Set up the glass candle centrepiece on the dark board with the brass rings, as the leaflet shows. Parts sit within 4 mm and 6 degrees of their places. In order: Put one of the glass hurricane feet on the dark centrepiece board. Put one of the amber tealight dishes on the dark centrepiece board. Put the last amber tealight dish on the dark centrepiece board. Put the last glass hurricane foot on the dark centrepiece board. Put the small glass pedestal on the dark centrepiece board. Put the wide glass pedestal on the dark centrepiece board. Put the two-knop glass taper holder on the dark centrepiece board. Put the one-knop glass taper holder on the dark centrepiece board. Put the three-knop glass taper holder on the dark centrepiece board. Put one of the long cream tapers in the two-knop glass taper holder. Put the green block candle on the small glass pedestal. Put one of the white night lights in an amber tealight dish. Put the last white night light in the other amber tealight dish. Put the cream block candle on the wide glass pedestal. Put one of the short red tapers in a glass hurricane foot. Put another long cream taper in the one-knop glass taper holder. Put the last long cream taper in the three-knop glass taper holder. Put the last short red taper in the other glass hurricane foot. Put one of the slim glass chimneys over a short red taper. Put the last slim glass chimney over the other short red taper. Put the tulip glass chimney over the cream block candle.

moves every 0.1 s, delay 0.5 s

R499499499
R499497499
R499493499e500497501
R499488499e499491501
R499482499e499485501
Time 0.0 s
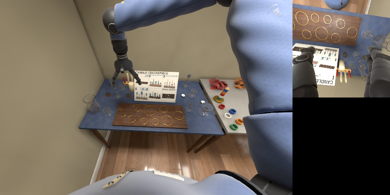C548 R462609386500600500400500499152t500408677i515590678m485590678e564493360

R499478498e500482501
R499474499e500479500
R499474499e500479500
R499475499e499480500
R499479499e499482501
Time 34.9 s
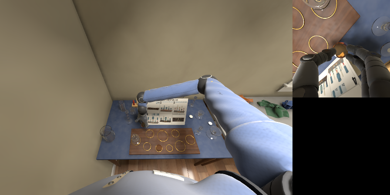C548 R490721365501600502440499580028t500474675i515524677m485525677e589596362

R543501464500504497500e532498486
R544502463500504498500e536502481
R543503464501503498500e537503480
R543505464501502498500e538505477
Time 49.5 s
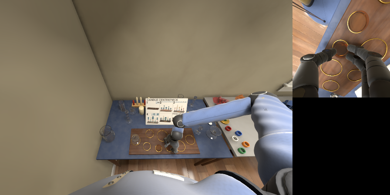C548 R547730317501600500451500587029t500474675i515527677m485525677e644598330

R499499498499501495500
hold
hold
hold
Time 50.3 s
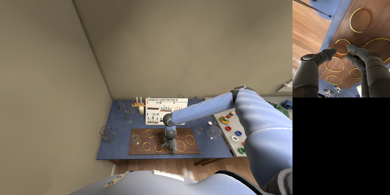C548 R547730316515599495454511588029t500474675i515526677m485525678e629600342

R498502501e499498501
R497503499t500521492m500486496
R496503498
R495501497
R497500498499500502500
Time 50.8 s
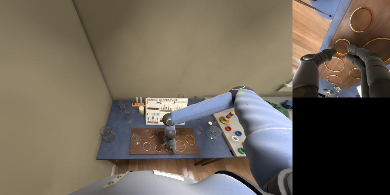C548 R547730316516599494454513588029t500474675i515526677m485525678e628600342

R499501499497500504500
R502501500496500506500
R503501501496500507500
R503501501498500505500
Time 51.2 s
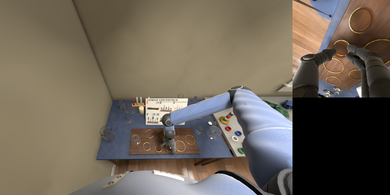C548 R546732316516598494454513588029t500475676i515526677m485525678e627601343

R501501500
R500501500500500501500
hold
hold
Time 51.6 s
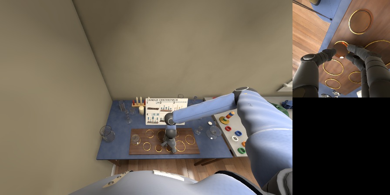C548 R547733316511599490453514587029t500475676i515526677m485525678e632600340

hold
Rt500511496i500493498m500493498
Rt500499500i500499500m500499500
Rt500498500i500501500m500501500
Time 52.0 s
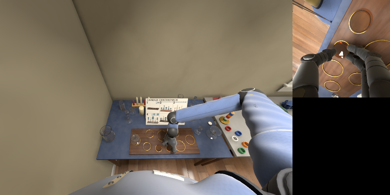C548 R547733317507599488453514587029t500475676i515526677m485525678e636599337

Rt500497500i500503500m500503500
Rt500496501i500504500m500504500
Rt500490501i500508500m500509500
Rt500482501i500511500m500512499
Rt500480501m500510499
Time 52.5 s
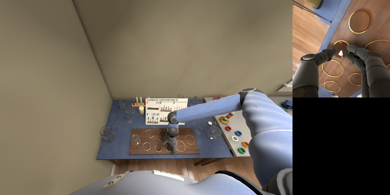C548 R547733317507599488453514587030t500474675i515527678m485526678e637599336

Rt500484501m500506500
R499499499t500497500
Rt500504500
hold
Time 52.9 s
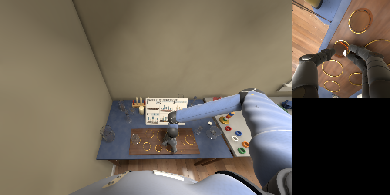C548 R547733317507599488453514587041t500469675i515533678m485533678e637599336

hold
hold
hold
hold
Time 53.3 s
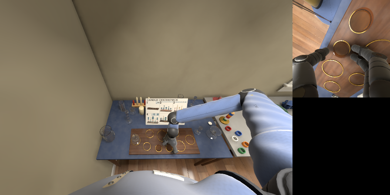C548 R547733317507599488453513587065t500453676i515540678m485541678e637599336

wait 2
R499496499
R499490499
R499487499
R499487499
R499491499
hold
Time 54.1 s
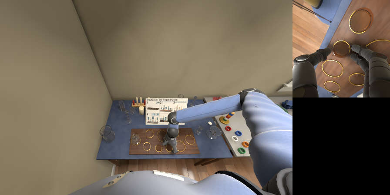C548 R547733317507599488453513587061t500457676i515540678m485541678e637599336

hold
hold
R497492501t500492500i500509500m500509500
R493485504t500488500i500513500m500513500
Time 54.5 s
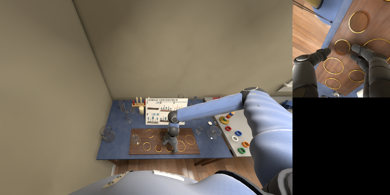C548 R547729317507599489453513587061t500457676i515540678m485541678e638597336

R486479511500498500500e491486513
R480477517500497500500
R472474525501495500500
R466473529501492500500
R464473532501489500500
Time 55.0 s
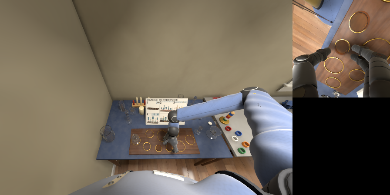C548 R547728317507599489453513587064t500456676i515542678m485542678e638596336

R463475533501487500500e466481526
R463476533501485500500e465478526
R463477532501484501500e459466528
R464479531501483501500e460460527
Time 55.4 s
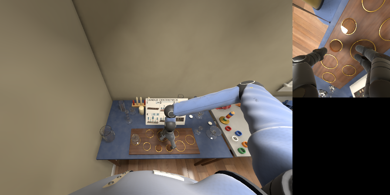C548 R539718324507599490449512585085t500446676i515553678m485553678e631590344

R465479531501482501500e459454525
R468481529501482501500e465464518
R469482528501482502500e472474512
R470484526501482502500
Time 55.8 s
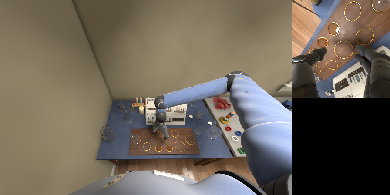C548 R524708338508599492434511574085t500446676i515553678m485553678e616583355

R471484527501482502500
R472483528501483501500
R473484527501483501500
R473483527501482502500
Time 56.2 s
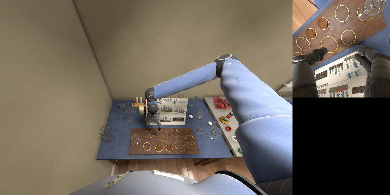C548 R511700351509600495417510555085t500446676i515553678m485553678e598566366

R474482528501482502500e481483505
R474484529500482502500
R473487530500483502500
R473489532500483502500
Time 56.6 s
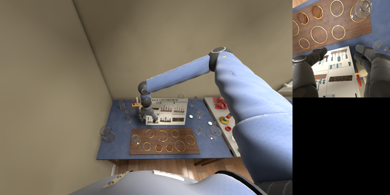C548 R499693363507600498406508532085t500446676i515553678m485553678e588559369

R472492533501482501500e475490504
R471495535501482501500e472491504
R469498537500482502500
R468503539500483502500e471509503
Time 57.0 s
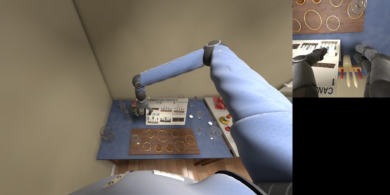C548 R488687375505600500400505506085t500446676i515553678m485553678e579552371

R468510539501484501500
R470520537501485501500
R472529533500486501500
R478540526501489502500
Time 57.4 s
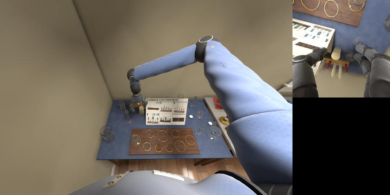C548 R477684390504600501402504480085t500446676i515553678m485553678e568548373

R484545518501491501500
R491543510501494501500
R495535504
R499525501502499501500
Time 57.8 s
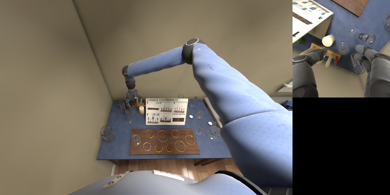C548 R464688406502600500409502457085t500446676i515553678m485553678e553552374

R499517498
R499509498501500500500
R499504499
hold
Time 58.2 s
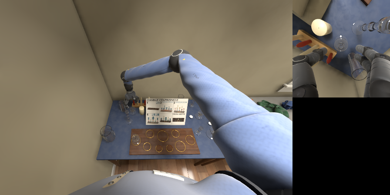C548 R457706415501600499416500445085t500446676i515553678m485553678e541565372

R500499499
hold
hold
R499508500t500505500i500495500m500496500e490506499
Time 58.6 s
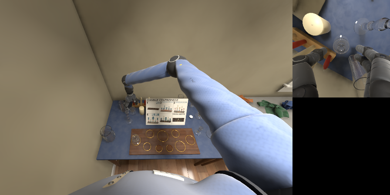C548 R457714416500600500417500444085t500446676i515553678m485553678e539571372

R499518500m500495500
R499526500t500505500i500495500m500495500
R500527500t500505500i500495500m500495500
R500523499t500505500i500495500m500495500
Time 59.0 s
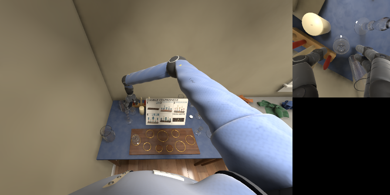C548 R457715416500600500417500445085t500446676i515553678m485553678e539571372

R500514499t500505500i500495500m500495500
R499506498t500505500i500495500m500495500
Rt500505500i500495500m500495500
Rt500505500i500495500m500495500
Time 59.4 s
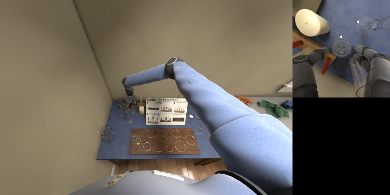C548 R457721416500600500417500445077t500450676i515549678m485549678e537575371

Rt500500501i500500501m500499500
Rt500509498i500494499m500493499
Rt500519495i500486497m500486497
Rt500527492i500480495m500479495
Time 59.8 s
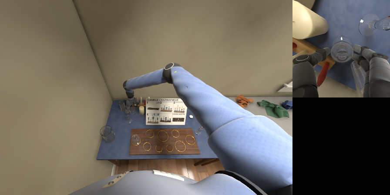C548 R457728416500600500417500445065t500456676i515543678m485544678e535581369

Rt500525493
R499497499t500526493i500479496m500479496
R499493499
R500487499
R500477499
R500466497
R502454495e509471507
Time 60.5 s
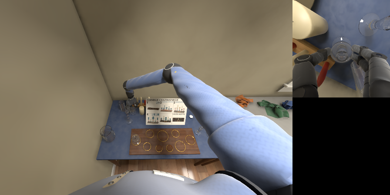C548 R457728416500600500417500445059t500460676i515540678m485541678e535581369

R503447493e514463506
R506445489e517463506
R509446484e522464504
R514450478
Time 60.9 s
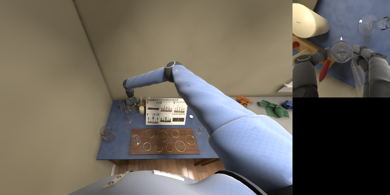C548 R457724416500600501417500445058t500460676i515540678m485541678e537577370

R519455472
R525466466
R530475461500499500500e541482498
R535486459e543487497
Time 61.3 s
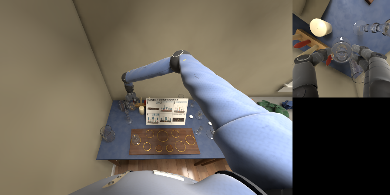C548 R459704413500600501417500444058t500460676i515540678m485541678e544562373

R537494459e542494495
R540501461499501500500e541499494
R542506463500500500500
R544505469
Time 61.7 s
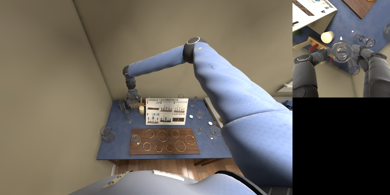C548 R466686403500600502417501445058t500460676i515540678m485541678e559549373

R546511470500500500500
R547511473e548506487
R548512475500500501500e547507485
R548512477e547508483
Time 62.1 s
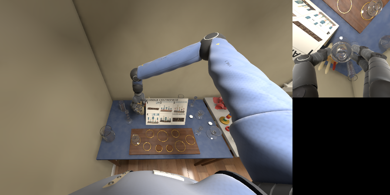C548 R482683386499600502417500444058t500460676i515540678m485541678e577545372

R549512476e549508480
R547510475500500500500e549507478
R547508475501501500500e548506475
R548508476
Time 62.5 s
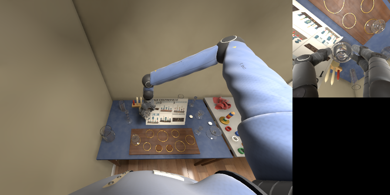C548 R501688374498600504417501444058t500460676i515540678m485541678e596547367

R549510476501500500500
R549507480
R550511479500500501500
R549512481
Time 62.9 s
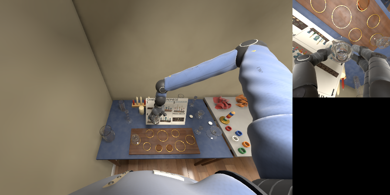C548 R521693365497600504417500444058t500460676i515540678m485541678e615550359

R549511481501500500500
R549512481
R549513481
R549514482
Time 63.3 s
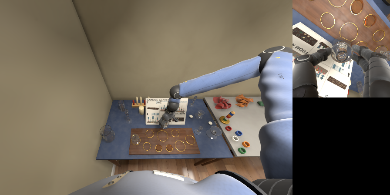C548 R542696356497600506417500444058t500460676i515540678m485541678e636552346

R549515483501500500500e534495456
R547516483e533500453
R545516485e535515443
R539518485e533528440
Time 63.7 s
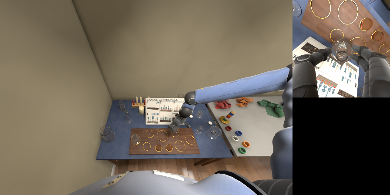C548 R563702348496600506417500444058t500460676i515540678m485541678e656556328

R533515489e524523450
R522513492e515515467
R512510495e509509480
R504506498e505508488
